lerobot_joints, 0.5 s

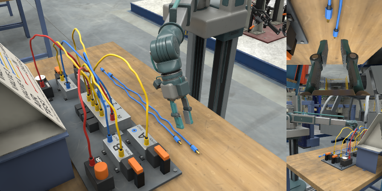R joints -43 87 155 155 20 -73 126, 602 621 88, -3 41 -91, -100 -7 0, 25. Torso joints 700. Camera 1053 1131 633, -43 -71 -55, -85 53 -3
{"j1.pos": -43.3, "j2.pos": 87.4, "j3.pos": 155.4, "j4.pos": 154.9, "j5.pos": 19.6, "j6.pos": -72.8, "j7.pos": 125.7, "grip.pos": 26, "t1.pos": 700.4}

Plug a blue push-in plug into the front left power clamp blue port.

{"j1.pos": -45.4, "j2.pos": 86.5, "j3.pos": 147.4, "j4.pos": 146.8, "j5.pos": 16.8, "j6.pos": -66.2, "j7.pos": 138.5, "grip.pos": 26, "t1.pos": 700.4}
